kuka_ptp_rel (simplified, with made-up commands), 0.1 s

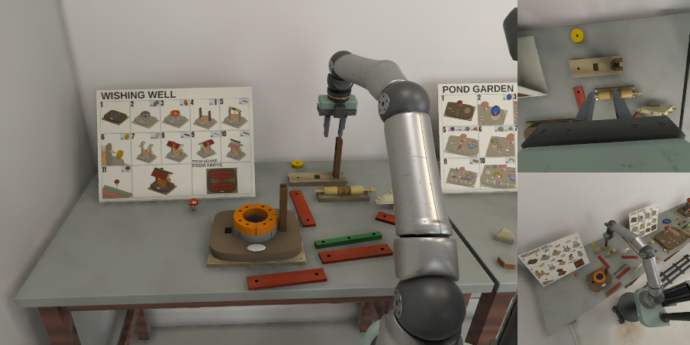R joints 66 41 15 57 -11 74 8, 395 -571 1106, 8 -14 -99, -88 -48 -1, 33. Torso joints 518. Camera 71 585 1611, 40 -78 -48, -89 -45 -1

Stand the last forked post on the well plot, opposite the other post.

PTP_REL {A1 -0.32, A2 4.64, A3 -0.43, A4 -8.19, A5 -0.19, A6 3.86, A7 -1.54}
